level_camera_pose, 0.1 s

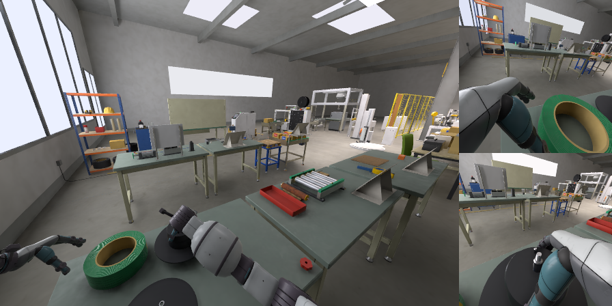R -256 624 655, -42 89 17, 33 -2 94, 119, tips 22 -23 147, 31 137 149, 6 137 150. L -677 622 497, 58 77 27, 42 0 -91, 119, tips 21 14 152, 30 -130 154, 6 -130 154. Base. Camera 738, 0 30 95, 100 0 0
R436656414458589517533498594119t500500500i500500500m500500500 L331656374558577527542500409119t500500500i500500500m500500500 B500500500

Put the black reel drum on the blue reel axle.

Rt498511504i498488504m501496501
